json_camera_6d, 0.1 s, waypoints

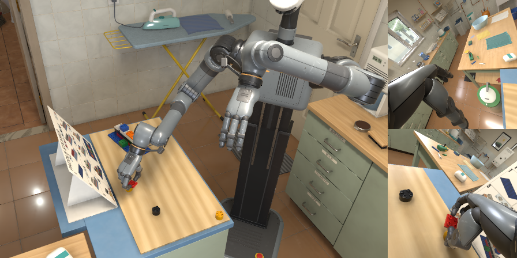R -251 223 1520, -5 79 61, -59 47 -66, 14, tips 17 25 108, 26 66 109, 6 44 71, -13 41 63. L 108 8 1057, -5 78 62, 35 -57 75, 96, tips 17 13 122, 29 -106 123, 6 -107 125, -18 -107 121. Camera 1191, 5 -79 -62
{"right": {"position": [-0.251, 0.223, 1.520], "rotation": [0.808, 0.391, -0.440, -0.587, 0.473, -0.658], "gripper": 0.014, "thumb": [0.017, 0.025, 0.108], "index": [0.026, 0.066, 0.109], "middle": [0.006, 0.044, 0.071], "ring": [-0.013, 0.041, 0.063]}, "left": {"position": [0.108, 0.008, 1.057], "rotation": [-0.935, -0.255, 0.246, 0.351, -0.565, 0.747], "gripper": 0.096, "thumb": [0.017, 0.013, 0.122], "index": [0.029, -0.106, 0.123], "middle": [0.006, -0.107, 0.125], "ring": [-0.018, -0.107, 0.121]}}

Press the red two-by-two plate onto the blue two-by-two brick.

{"right": {"position": [-0.264, 0.153, 1.544], "rotation": [0.765, 0.418, -0.491, -0.643, 0.449, -0.620], "gripper": 0.000, "thumb": [0.018, 0.033, 0.105], "index": [0.025, 0.057, 0.106], "middle": [0.006, 0.044, 0.069], "ring": [-0.013, 0.041, 0.062]}, "left": {"position": [0.108, 0.008, 1.057], "rotation": [-0.935, -0.255, 0.247, 0.351, -0.564, 0.747], "gripper": 0.096, "thumb": [0.017, 0.013, 0.122], "index": [0.029, -0.106, 0.123], "middle": [0.006, -0.107, 0.125], "ring": [-0.018, -0.107, 0.121]}}
